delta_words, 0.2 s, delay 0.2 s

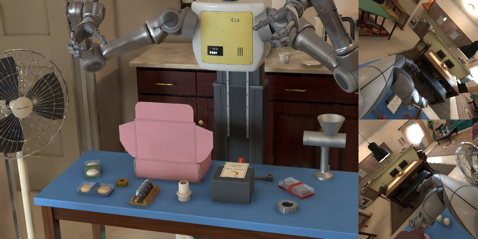R -323 416 2008, 51 36 -78, -86 17 -48, 80, tips 11 3 134, 25 100 135, 6 98 135, -11 99 131. L 252 352 1791, -89 31 -35, -42 -24 87, 79, tips 11 -4 134, 25 -100 135, 6 -98 135, -11 -99 131. Base. Camera 854, -1 33 94, 100 4 0

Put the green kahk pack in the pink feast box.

R right 10 down 88 near 56 tipaway 16 cw 5 tipleft 5 close 9t501504500i500494500m500496500r500496500 L right 8 up 1 near 19 tipaway 13 ccw 9 tipright 9 close 9t501495500i500506500m500504500r500504500 B500500500
